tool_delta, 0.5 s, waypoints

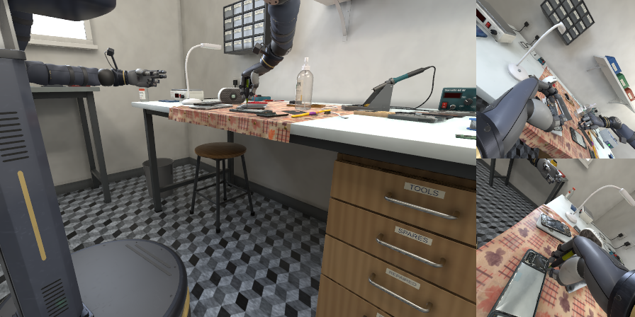R 37 40 974, -14 99 10, -71 -17 69, 9, tips 16 34 124, 24 58 125, 5 58 125, -10 43 56, -22 42 51. L -338 -49 1104, 95 0 -33, -33 0 -95, 35, tips 15 -22 124, 24 -72 125, 6 -72 125, -10 -40 66, -22 -39 59. Base. Camera 856, 0 29 96, 100 0 0

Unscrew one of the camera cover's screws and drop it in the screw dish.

R501496510501500501514t500494500i499509500m501508501r500498507l501498505 L499499501500500500499t500500500i500500500m500500500r500500500l500500499 B500500500
